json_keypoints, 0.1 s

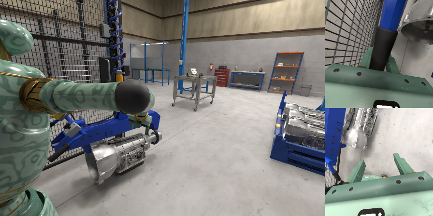R 458 -395 802, 42 30 -86, 13 -95 -27, 75. L 557 496 595, 54 5 -84, -31 -92 -26, 33. Base. Camera -219 -740 1160, 91 29 -29, 31 -95 3
{"right": {"points": [407.3, -430.7, 904.4, 451.9, -349.2, 814.6, 463.9, -440.3, 788.7]}, "left": {"points": [491.9, 489.9, 696.3, 548.5, 472.0, 588.6, 564.9, 520.9, 602.3]}, "base": [0.0, 0.0, 0.000]}

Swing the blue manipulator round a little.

{"right": {"points": [407.1, -430.5, 904.6, 451.7, -349.1, 814.9, 463.7, -440.1, 789.0]}, "left": {"points": [490.7, 488.6, 695.5, 552.6, 486.3, 592.2, 558.8, 504.6, 597.5]}}
